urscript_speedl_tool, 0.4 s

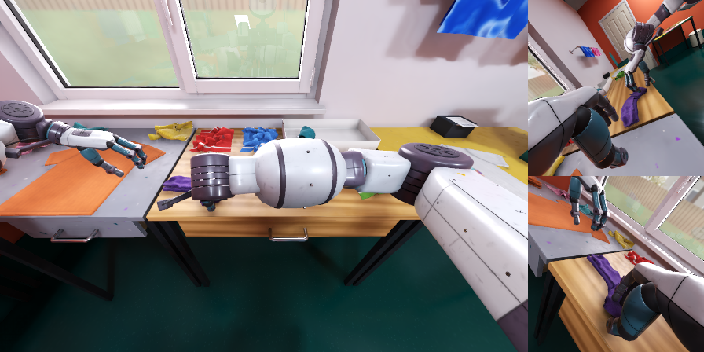R -177 434 369, -6 99 11, -41 -12 90, 36, tips 21 30 153, 30 87 154, 6 86 154. L -455 375 460, 33 94 7, -92 34 -20, 60, tips 21 -18 153, 29 -98 155, 5 -98 155. Base. Head 0 42. Camera 1221, 0 67 74, 100 0 0

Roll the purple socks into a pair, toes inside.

speedl(in_tool([0.001, 0.005, 0.002, -0.04, 0.01, 0.00]), a=5) # right
rq_move(188) # right
set_thumb([0.000, 0.009, 0.000]) # right
set_index([0.000, -0.008, 0.000]) # right
set_middle([0.000, -0.008, -0.001]) # right
speedl(in_tool([0.000, 0.000, 0.000, 0.00, 0.00, 0.00]), a=5) # left
rq_move(125) # left
set_thumb([0.000, 0.000, 0.000]) # left
set_index([0.000, 0.000, 0.000]) # left
set_middle([0.000, 0.000, 0.000]) # left
set_base([0.000, 0.000, 0.000])
set_head([0.00, 0.00])
